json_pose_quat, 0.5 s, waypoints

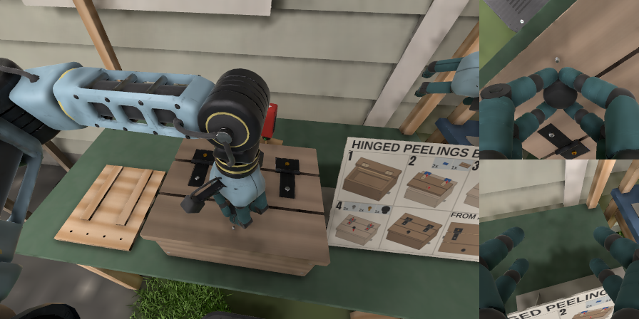R 558 -343 361, 76 -18 -62, -22 -98 1, 65, tips 19 -41 131, 19 41 131, -19 41 131, -19 -41 131. L 317 39 222, 0 0 -100, 64 77 0, 0, tips 20 7 128, 19 -9 129, -19 -9 129, -19 12 130. Base. Head 8 49. Camera 131 10 580, 65 9 -76, 14 -99 0
{"right": {"position": [0.558, -0.343, 0.361], "rotation": [0.052, 0.894, -0.098, 0.433], "gripper": 0.065, "thumb": [0.019, -0.041, 0.131], "index": [0.019, 0.041, 0.131], "middle": [-0.019, 0.041, 0.131], "ring": [-0.019, -0.041, 0.131]}, "left": {"position": [0.317, 0.039, 0.222], "rotation": [0.001, 0.342, 0.940, -0.001], "gripper": 0.000, "thumb": [0.020, 0.007, 0.128], "index": [0.019, -0.009, 0.129], "middle": [-0.019, -0.009, 0.129], "ring": [-0.019, 0.012, 0.130]}, "base": [0.000, 0.000, 0.000], "head": [0.138, 0.856]}

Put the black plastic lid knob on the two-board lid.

{"right": {"position": [0.557, -0.343, 0.362], "gripper": 0.066}, "left": {"position": [0.316, 0.037, 0.203], "rotation": [0.002, 0.342, 0.940, 0.000], "thumb": [0.019, -0.008, 0.120], "index": [0.019, 0.019, 0.111], "middle": [-0.019, 0.018, 0.111], "ring": [-0.019, -0.019, 0.111]}}
